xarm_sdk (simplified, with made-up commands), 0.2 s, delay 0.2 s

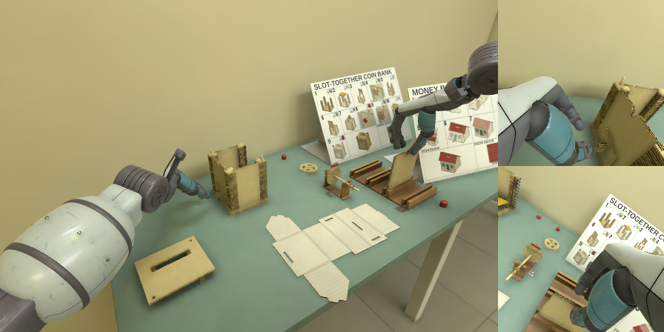R 690 -379 156, 2 1 -100, 99 12 2, 22, tips 21 37 154, 30 80 155, 6 79 155. L 874 174 60, 15 -69 -70, -97 -25 5, 9, tips 21 -37 153, 23 -80 155, 9 -54 93. Base. Camera 209 265 517, 81 -30 -51, -37 -93 -6
right.set_servo_cartesian([690.1, -379.1, 155.6, 178.9, -0.4, 97.0])
right.set_gripper_position(158)
right.move_thumb(21.4, 36.9, 153.5)
right.move_index(29.6, 79.5, 154.7)
right.move_middle(6.2, 79.4, 154.9)
left.set_servo_cartesian([874.3, 174.3, 60.1, 176.2, -45.1, -72.5])
left.set_gripper_position(68)
left.move_thumb(21.2, -37.1, 153.2)
left.move_index(23.2, -79.7, 154.7)
left.move_middle(8.7, -54.3, 92.5)
base.move(0.0, 0.0, 0.0)

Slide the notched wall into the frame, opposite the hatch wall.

right.set_servo_cartesian([689.8, -380.3, 127.6, 178.6, -0.2, 97.7])
right.move_thumb(21.4, 37.0, 153.5)
right.move_index(29.6, 80.0, 154.7)
right.move_middle(6.2, 79.2, 154.9)
left.set_servo_cartesian([874.3, 174.2, 60.1, 176.2, -45.1, -72.6])
left.set_gripper_position(70)
left.move_thumb(20.7, -37.2, 152.9)
left.move_index(23.4, -80.0, 155.4)
left.move_middle(8.6, -54.1, 91.9)
